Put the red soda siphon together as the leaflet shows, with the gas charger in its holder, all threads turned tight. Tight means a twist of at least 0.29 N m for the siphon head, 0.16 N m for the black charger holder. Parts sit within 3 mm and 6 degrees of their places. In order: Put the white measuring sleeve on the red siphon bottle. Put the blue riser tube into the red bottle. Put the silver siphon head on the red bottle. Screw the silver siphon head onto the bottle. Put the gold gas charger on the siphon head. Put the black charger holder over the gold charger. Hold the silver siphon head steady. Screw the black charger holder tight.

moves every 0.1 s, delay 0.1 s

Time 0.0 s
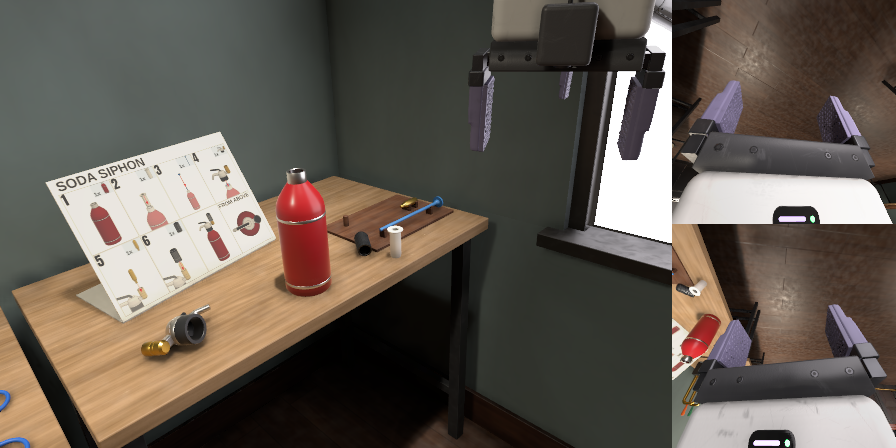C524 R609539459492600498584506446094e686530454 L542524344499600504592503461094e553445268

hold
R499500500500500501500
R494502501501499503500
R485506503502498508500e494512495
R476510505503498513500e490522491
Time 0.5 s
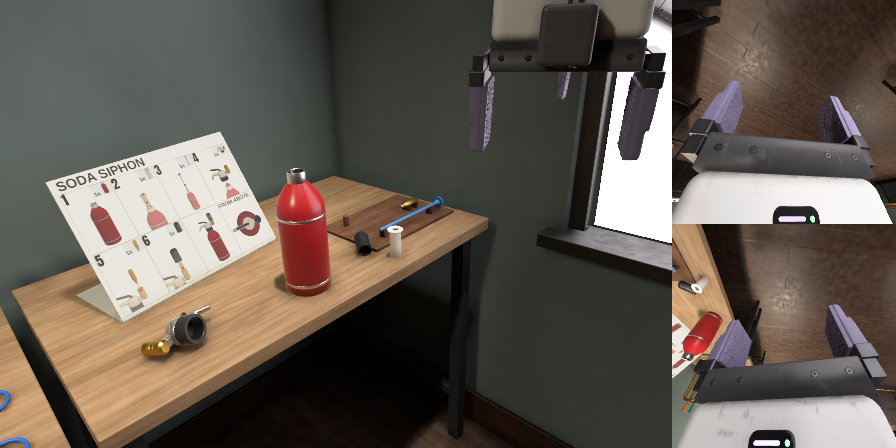C524 R607539459488599499584509447094e686530454 L542524344499600504592503461094e553445268

R469513508504498517500e489528487
R465515513506498521500e488534483
R464517518508499523500e488539479
R468521524511501523500e489544474
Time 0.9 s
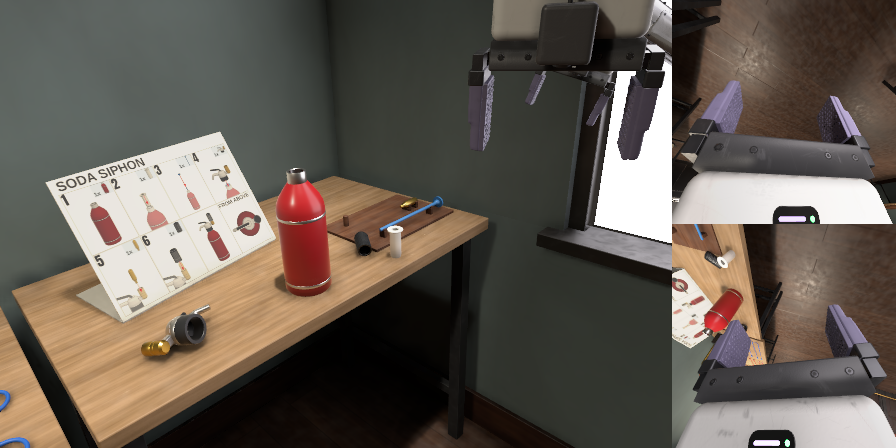C524 R593545464462592505580536451094e681542448 L542524344498600504592503461094e553445268

R476525530514503522500e491547468
R486532536516506520500e493549463
R498539539518509515500e496547459
R511546538518511510500e499545457
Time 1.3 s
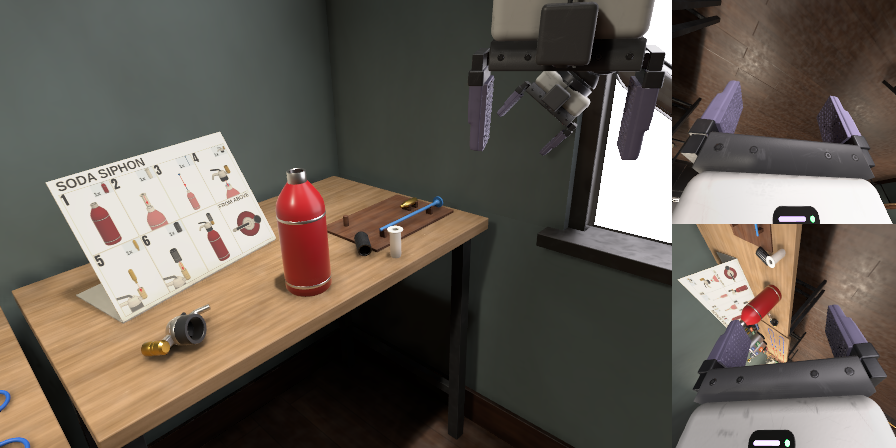C524 R584557477436573524561567458094e677561435 L542524344498600504592503461094e553445268

R522550534518512505500e501540456
R530554529517511500500e502536457
R534553523515510496500e503529460
R534548515512509494500e503523465
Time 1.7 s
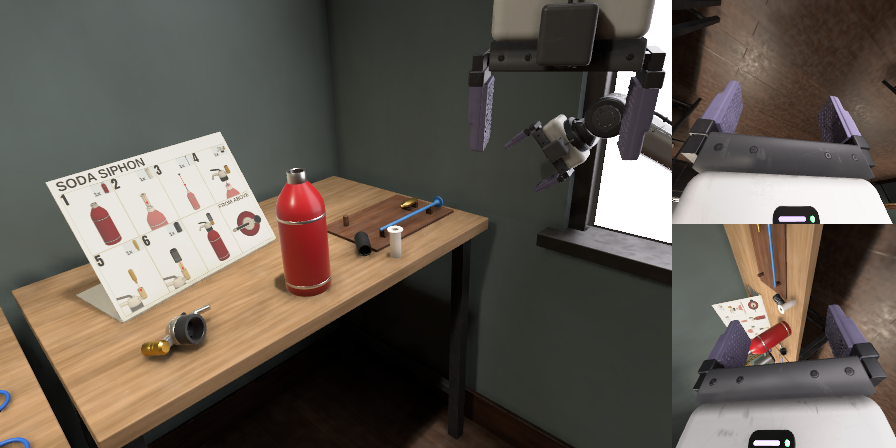C524 R594579491438560551551580467094e677578416 L542524344498600504592503461094e553445268

R530539509510507494500e503517472
R522527505507505495500e502511480
R512514503504503497500e500506490
R504505502
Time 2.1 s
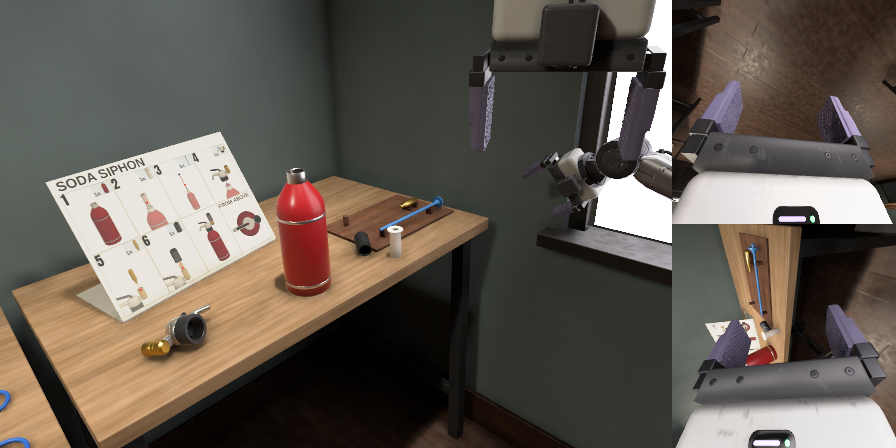C524 R605594495448557563554579473094e679586404 L542524344499600504592503461094e553445268

hold
hold
hold
B503500500
B511500501
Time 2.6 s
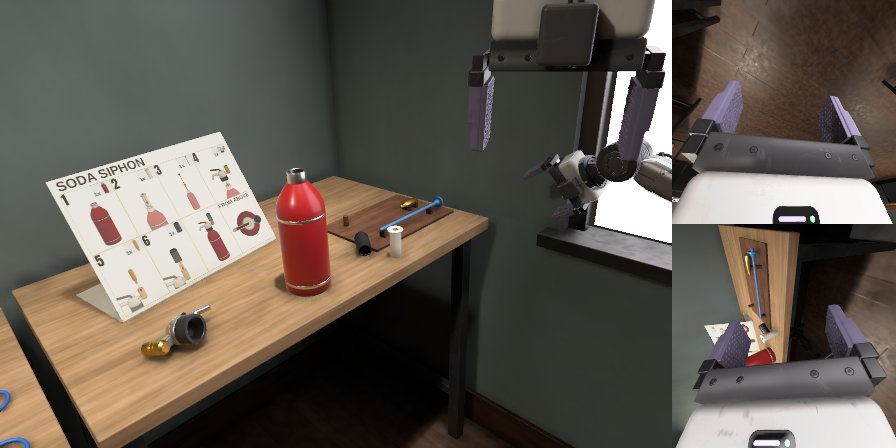C524 R605594495448557564555579473094e679587403 L542524344498600504592503461094e553445268

B522500503
R498498502500500500500 B532500504
B541499505
B549499506
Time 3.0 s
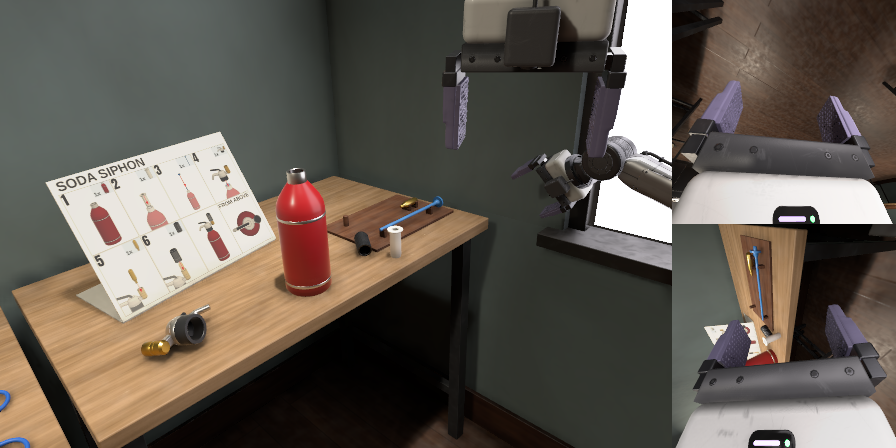C524 R599594501448557564555579473094e673587410 L536524349498600504592503462094e548445273

B555499507
B560499508
B565498508
B567497508
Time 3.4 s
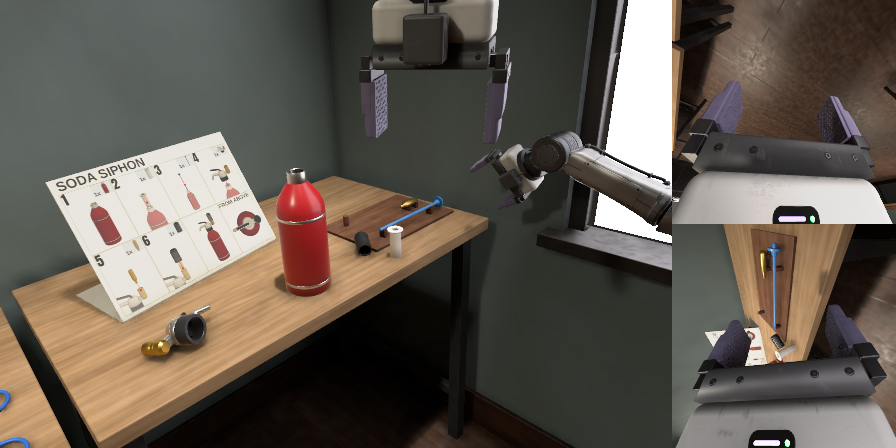C524 R579594517447557562555579475094e655587427 L520524364498600504593503463094e533445288

B567498508
B565497509
B562496508
B558497507
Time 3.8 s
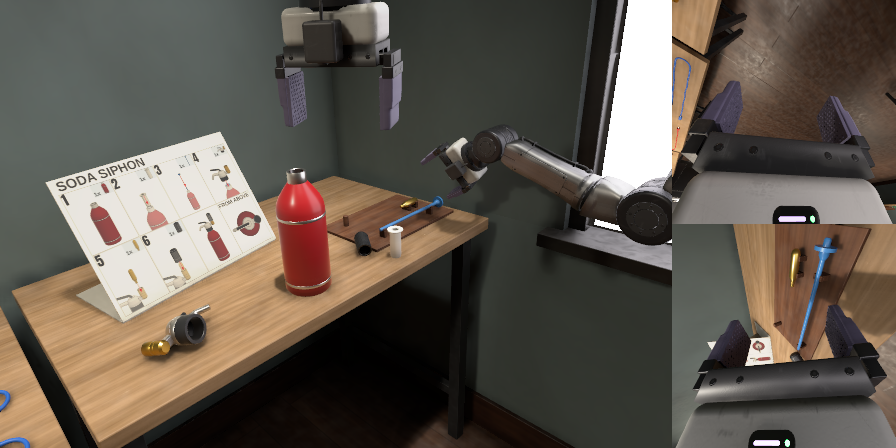C524 R554594537445557561556579476094e633587449 L499524382498600504594503466094e515445307

B553497507
B546496506
B538497505
B529498504
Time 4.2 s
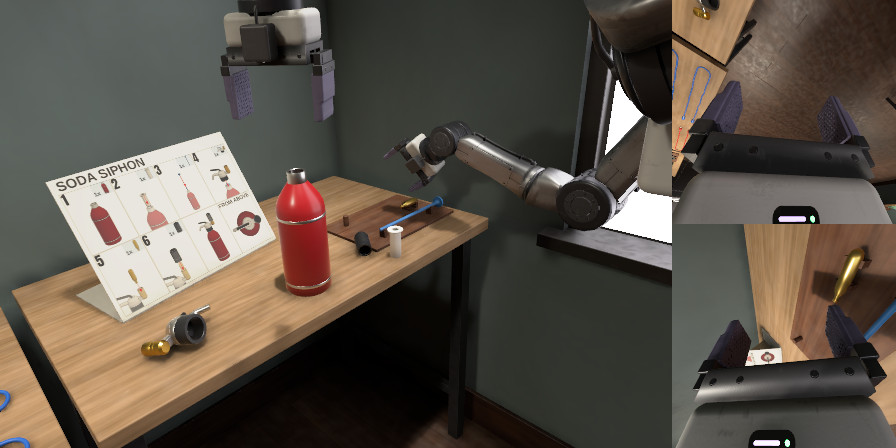C524 R535594553444557560556579477094e616587467 L483524397498600504595503468094e501445322

B519498502
B509499501
hold
hold
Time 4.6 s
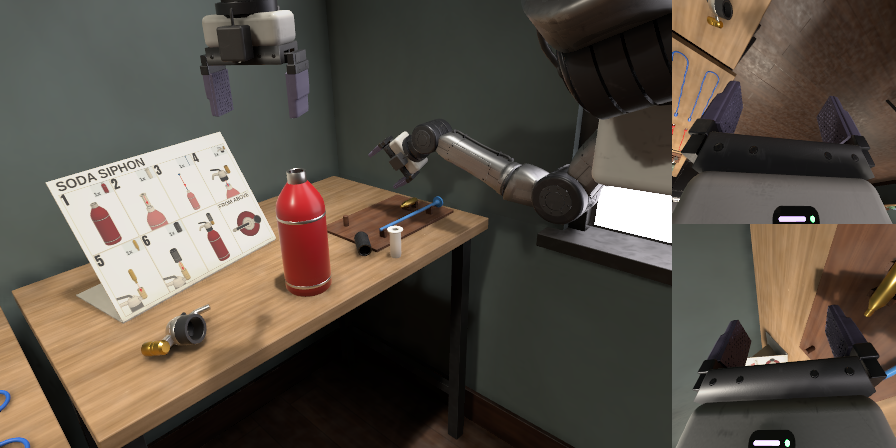C524 R527594560443557560557579478094e609587474 L476524403498600504595503469094e495445328

hold
hold
hold
hold
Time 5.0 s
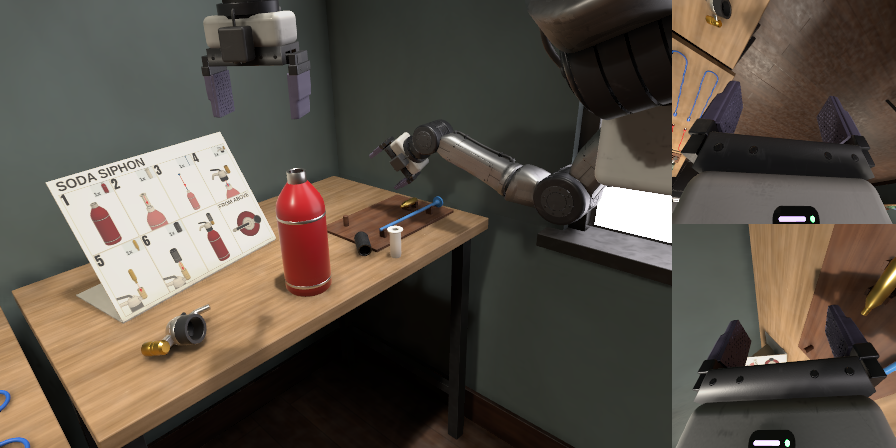C524 R528594559444557559557579478094e609587473 L477524403498600504595503469094e495445328

L500500499502500499500
L499499498504499498500e501503491
L498498497506498496500e502503487
L498498496509498495500e502505482
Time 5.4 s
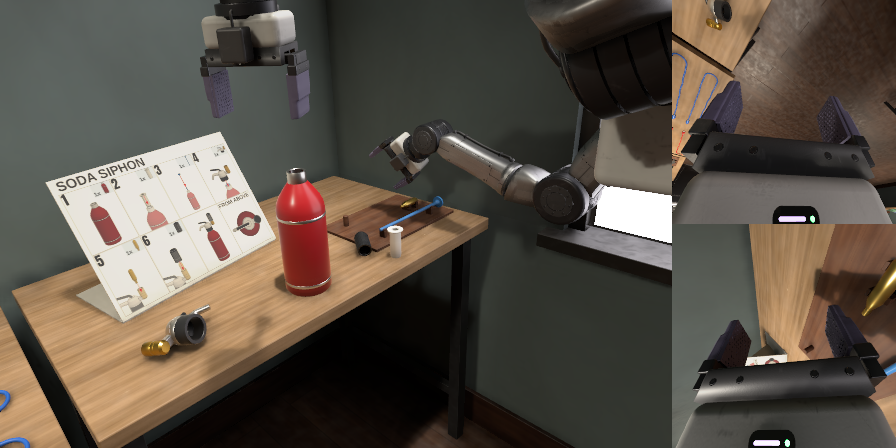C524 R528594559443557559557579478094e609587474 L477524402500600507595502469094e495446326

L498498496512498495500e502509476
L498497496515497494500e503512472
L497496496518497493500e504516468
L496495497521496493500e504520466
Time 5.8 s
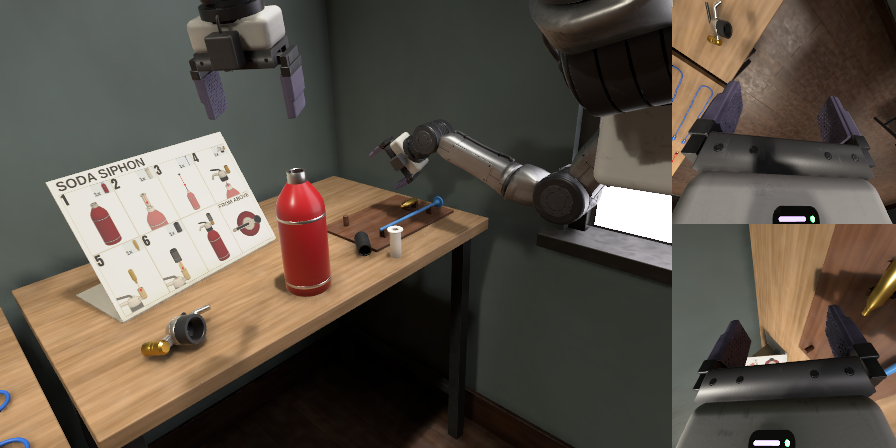C524 R528594559443557559557579478094e609587474 L476523401507597524596500473094e496449317

L495494499523495493500e503525465
L494494501525495493500e502529465
L492493502527494493500e502535466
L491493504529493494500e501540468
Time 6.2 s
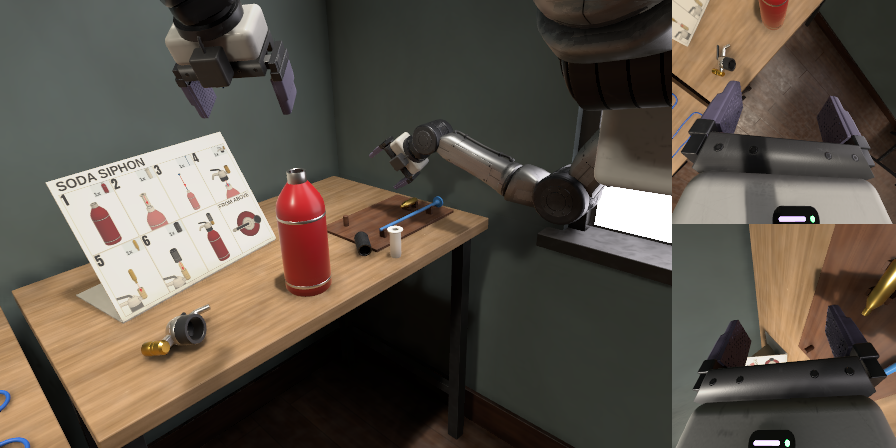C524 R528594559443557559557579478094e609587474 L474520400513581557598499479094e498460301

L489493506530491494500e500545472
L488493509529490494500e498549476
L487495511528489494500e495553483
L487498514527488494500e493554490
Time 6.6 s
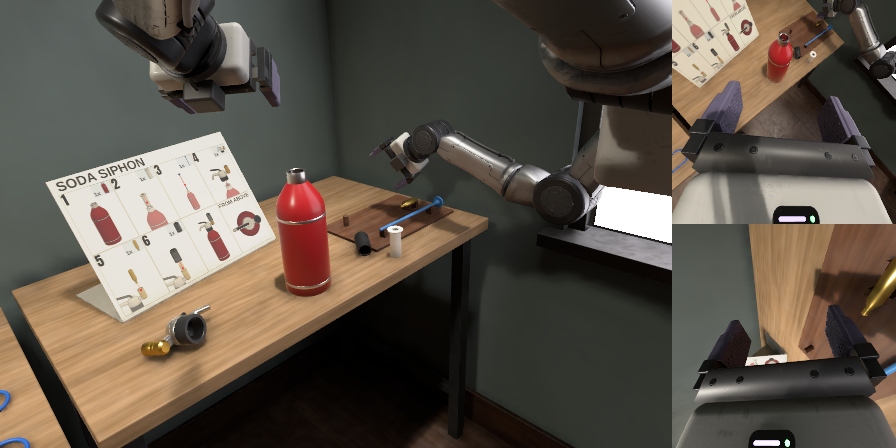C524 R528594559443557559557579478094e609587474 L469517403509548587600497491094e498479289

L489502518524488494500
L491505523520488493500
L494508529517489492500
L499512534513490492500
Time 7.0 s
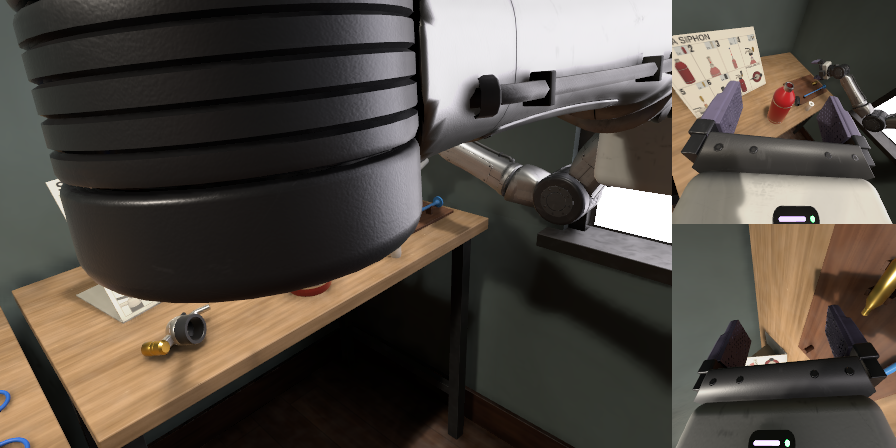C524 R528594559444557559557579478094e609587474 L464517410495513599599488507094e494503288

L506514540508492492500e481542532
L514514545504495492500e480537538
L522519551499498492500e478534547
L531519553495501494500e479526549
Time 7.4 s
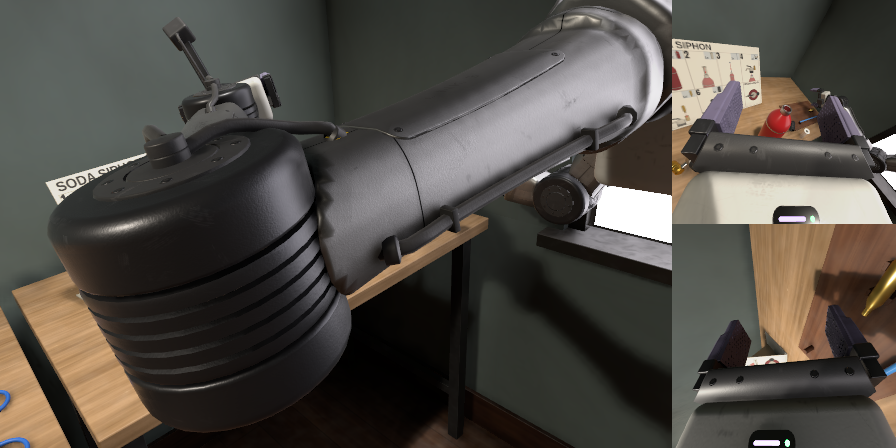C524 R528594559444557560557579478094e609587474 L465523426483501599596475516094e486523300

L536517549493503497500e482518549
L543517546490505499500e483512551
L547517541488507501500e485505551
L549516536486509504500e487499549
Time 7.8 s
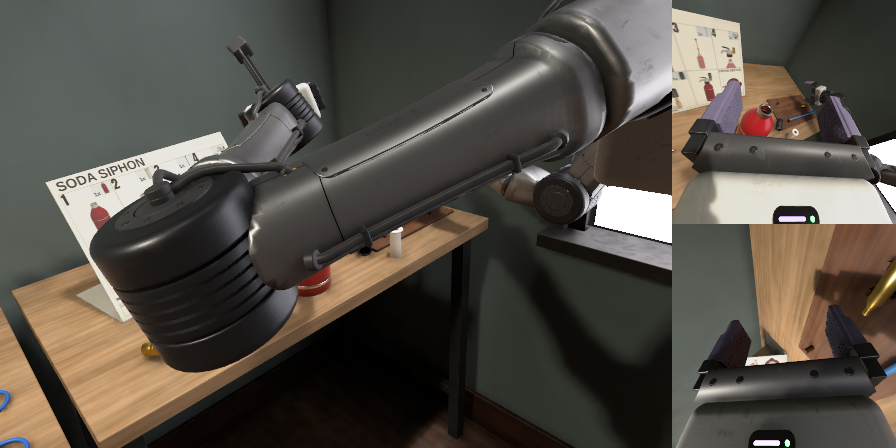C524 R528594559444557560557579478094e609587474 L480531449488512599595471515094e477532323

L549515530485511506500e490494548
L547515524486511507500e492490545
L543515518486510508500e494489542
L539514512487510508500e496487537
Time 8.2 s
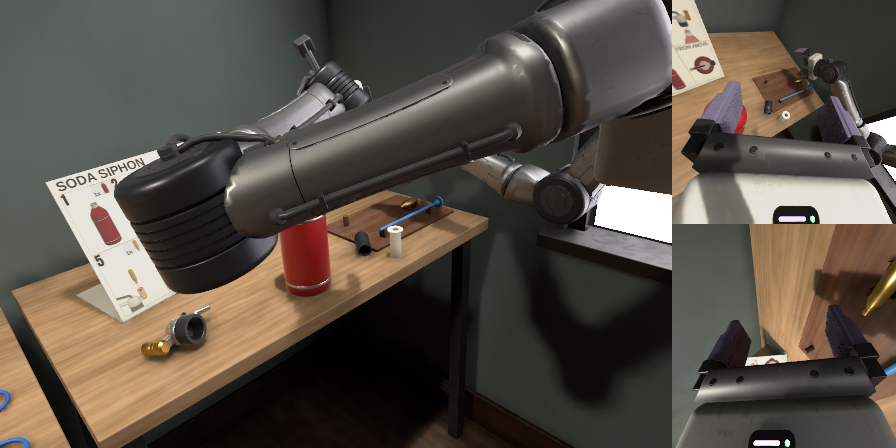C524 R528594559444557560557579478094e609586474 L502538463501532595598481506094e472530344

L534513508488510508500
L528511505490509508500
L523510503491508508500
L518508501493506506500
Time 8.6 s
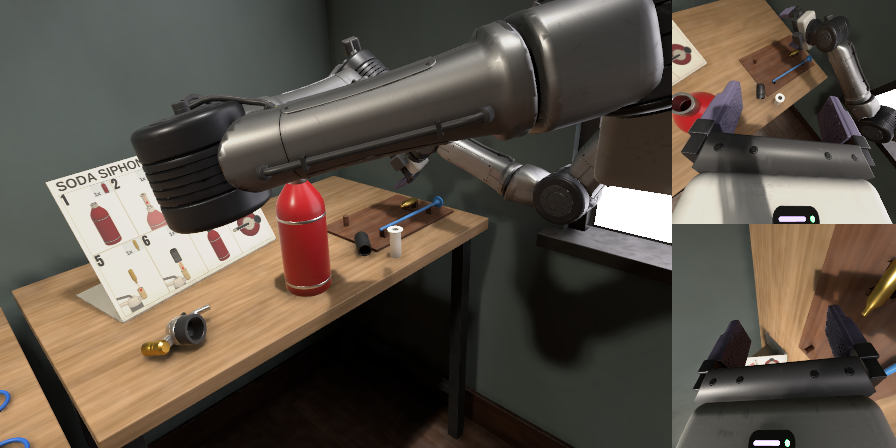C524 R528594559444557560557579478094e609587474 L516544468509549587600493494094e470525358

L512505500495504504500
L507503499496503503500
L503501500
hold
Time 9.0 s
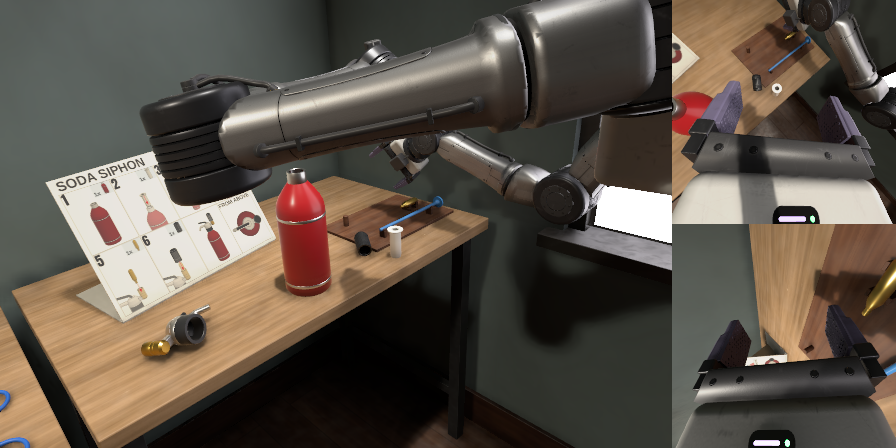C524 R528594559444557559557579478094e609587474 L522546468511557581599500487094e470522364

hold
L501507503500500500471
L501517507
L502530513
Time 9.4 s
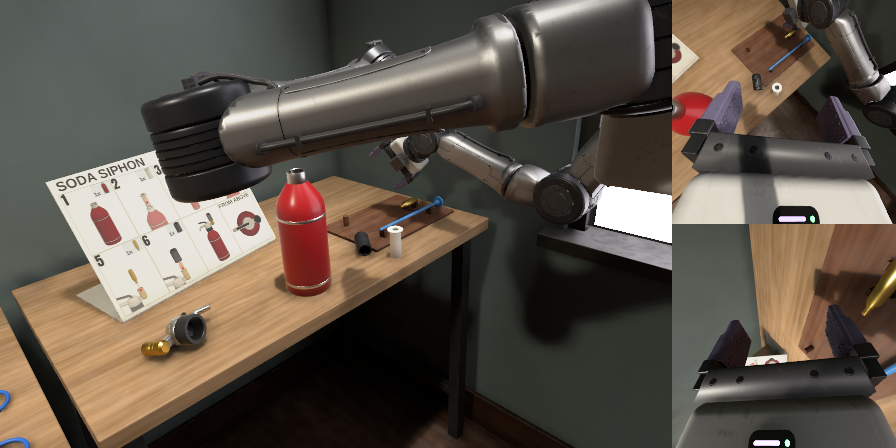C524 R528594559443557559557579478094e609587474 L523547469511558581599500487094e470522365

L503541519
L504548522
L504550523
L504551522
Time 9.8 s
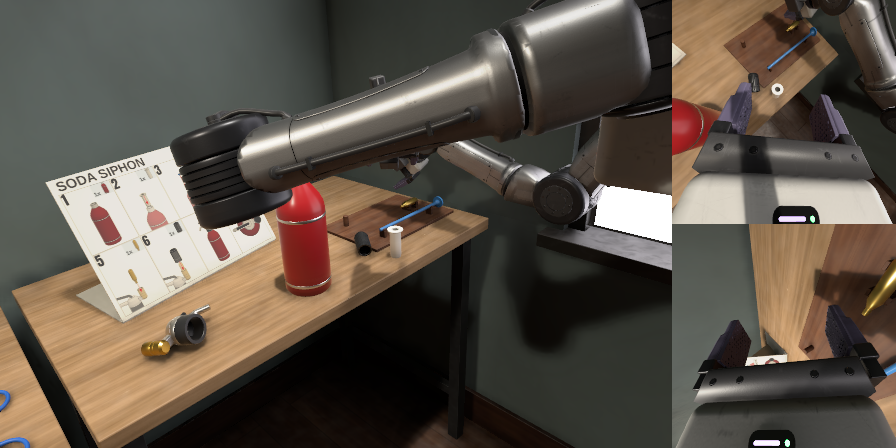C524 R528594559444557560557579478094e609587474 L524564476511558581599500487068e474533371

L503550521
L502547518
L502543513
L501532508
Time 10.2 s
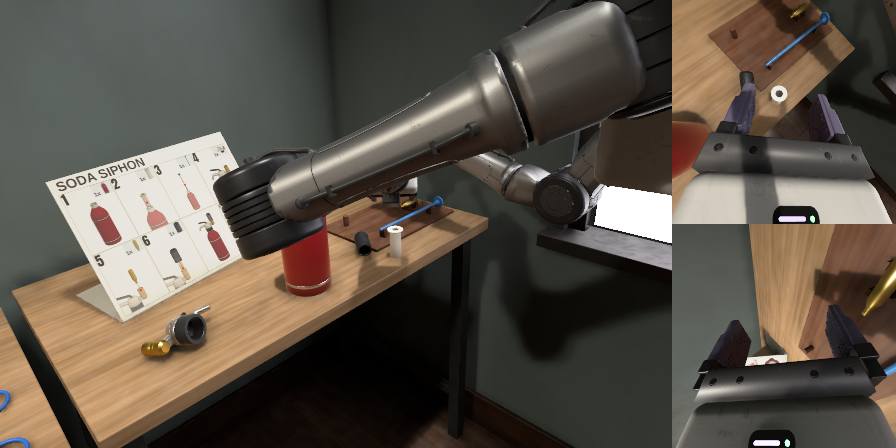C524 R528594559444557560557579478094e609587474 L525586486511558581599500487065e481546378

L501520505
L500509503
L500503501
hold
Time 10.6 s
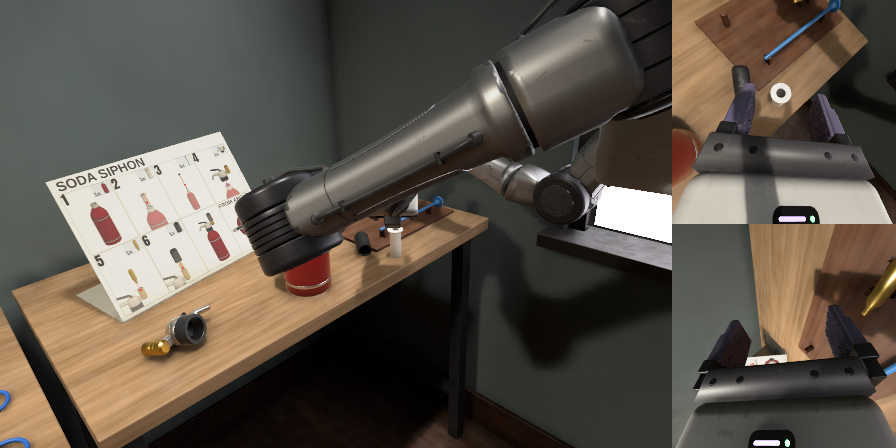C524 R528594559444557559557579478094e609587474 L526596488511558581599500487065e485551380

hold
L500503503500500499486
L501508508
L502515513e511511510
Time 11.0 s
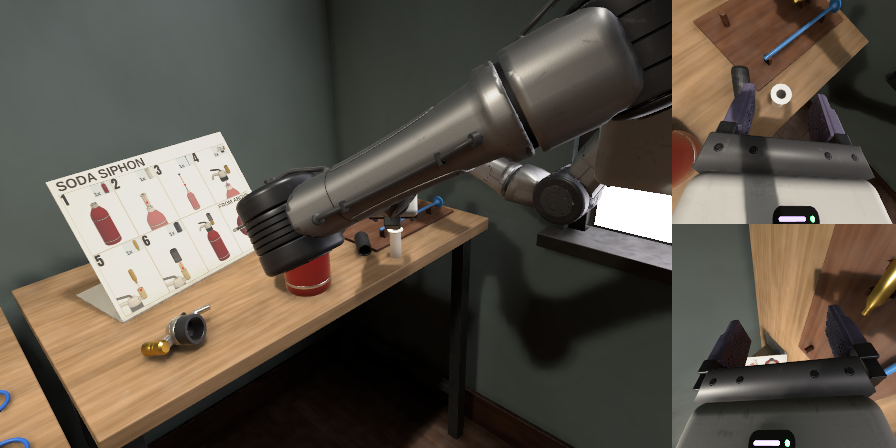C524 R528594559443557559557579478094e609587474 L525597489511557581599499487065e485552380

L503519516
L503519516
L502515513
L501510508
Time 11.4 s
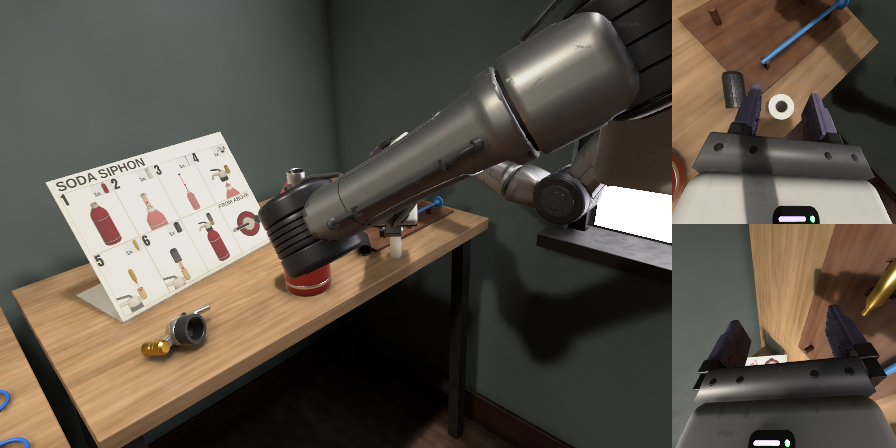C524 R528594559444557560557579478094e609586474 L526605496511557581599499487051e490556385

L501506504500500500477
L500504502
L500502502
L500501501
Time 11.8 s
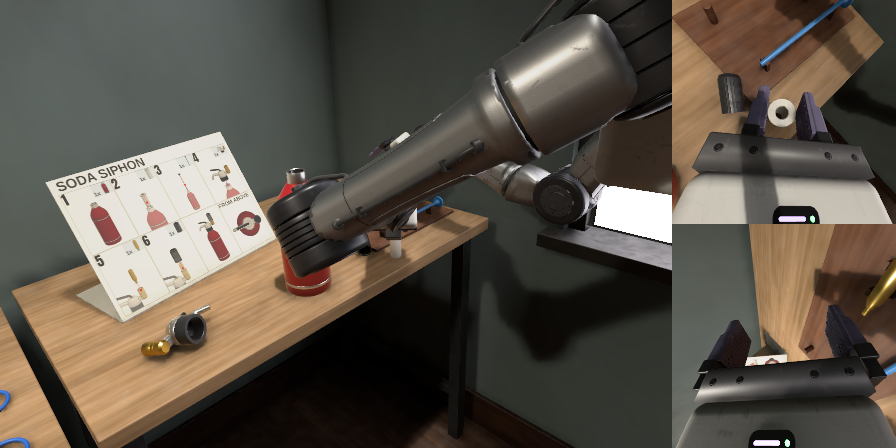C524 R528594559444557559557579478094e609586474 L527607498511557581599499486034e492557388

hold
L500501500500500500492
hold
L500500500
L500494500
L500486499500499500500
L497473498500498500500
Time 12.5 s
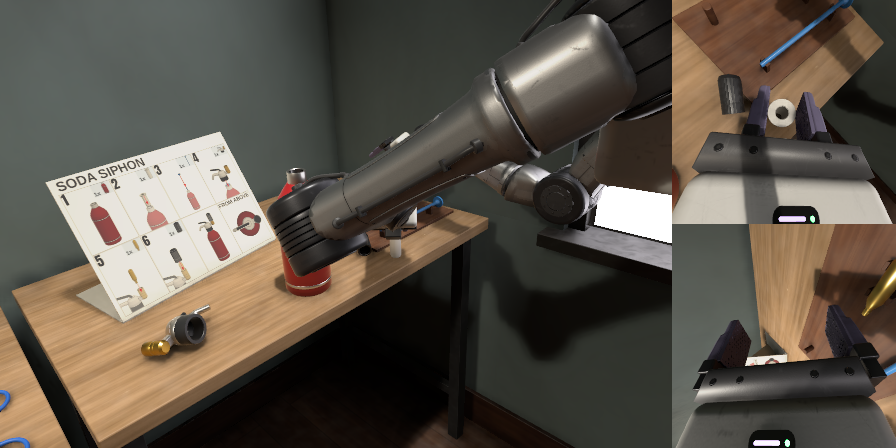C524 R528594559444557559557579478094e609587474 L527606498511557581599499487034e491556388

L493461497499497500500
L486453494499495500500
L481448492499493500500e482476490
L478447489499491500500e483476489
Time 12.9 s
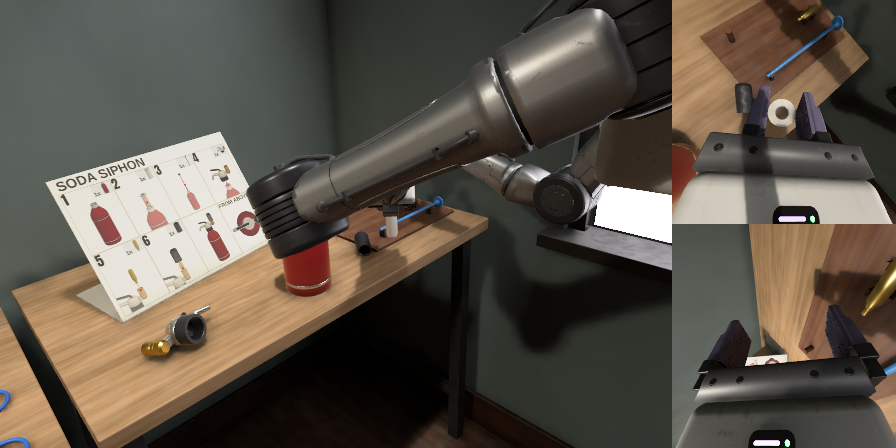C524 R528594559443557559557579478094e609586474 L524590496507558581600499492034e486548386

L477447488499490500500
L475448488499489501500
L474449488499489501500
L472450487499488500500
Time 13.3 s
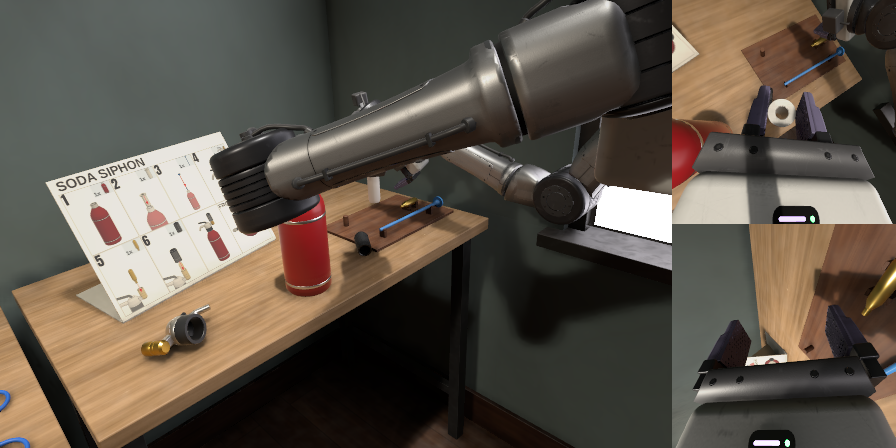C524 R528594559443557559557579478094e609587474 L514567491495559580600500507034e478537381

L469452485499487500500
L466455482500485500500
L462459480501483501500
L456468478501481501500
